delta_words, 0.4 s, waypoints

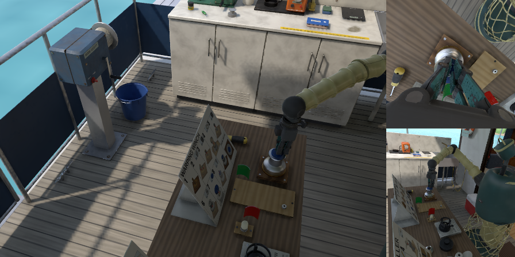R 382 998 950, -1 100 -1, 1 -1 -100, 9. Camera 1960, 0 68 74, 100 0 0

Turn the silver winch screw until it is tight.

R left 3 near 9 cw 39 close 9
